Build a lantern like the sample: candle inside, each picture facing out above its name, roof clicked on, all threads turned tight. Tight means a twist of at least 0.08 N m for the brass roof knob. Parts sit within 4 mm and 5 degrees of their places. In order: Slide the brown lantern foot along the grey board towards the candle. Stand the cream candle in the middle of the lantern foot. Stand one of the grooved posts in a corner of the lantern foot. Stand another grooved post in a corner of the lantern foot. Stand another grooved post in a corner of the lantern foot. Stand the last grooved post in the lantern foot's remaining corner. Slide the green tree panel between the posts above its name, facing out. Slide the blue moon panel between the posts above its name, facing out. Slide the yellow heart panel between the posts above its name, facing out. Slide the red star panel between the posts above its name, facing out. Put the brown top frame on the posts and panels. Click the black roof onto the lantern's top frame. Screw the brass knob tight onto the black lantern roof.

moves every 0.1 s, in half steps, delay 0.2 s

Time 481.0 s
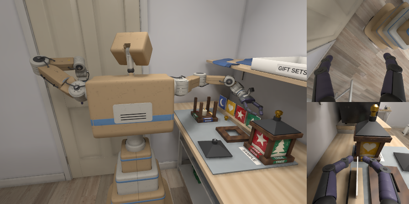C521 R651596451511539409401500488022t500480646i500519647e584562526 L380602508500600500578500438126t500575646i500426647e340527474

R498514496
R498522496
R498526498
R498522498
R498514498
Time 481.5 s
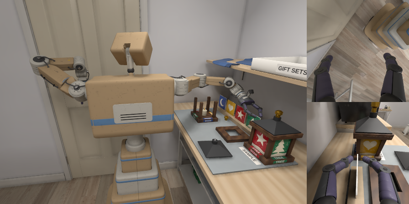C521 R651600451511539409401500488022t500480646i500519647e584563526 L380602508500600500578500438126t500575646i500426647e340527474

hold
hold
hold
Rt500505500i500494500
hold
Rt500505500i500494500
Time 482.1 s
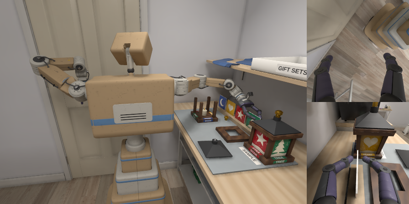C521 R651603451511539409401500488022t500480646i500519647e585565525 L380602508500600500578500438126t500575646i500426647e340527474

Rt500505500i500494500
Rt500505500i500494500
Rt500505500i500494500
Rt500505500i500494500
Rt500505500
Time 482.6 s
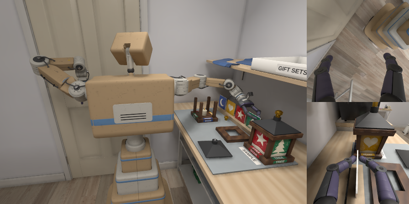C521 R651603451511539409401500488005t500488646i500510647e585565525 L380602508500600500578500438126t500575646i500426647e340527474

Rt500504498i500493497
Rt500509495i500484491
Rt500514492i500476486
Rt500515491i500477486
Rt500516492i500477487
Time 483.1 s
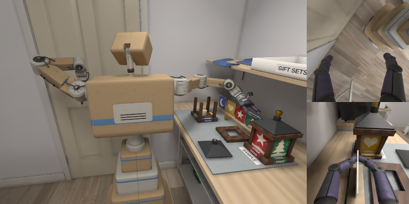C521 R651603451511539409401500488000t500492646i500506646e585565525 L380602508500600500578500438126t500575646i500426647e340527474

R500492496
R500482496
R492462499498502498500
R478442504490506497500
R456430517481514490500
R433426531474522481500
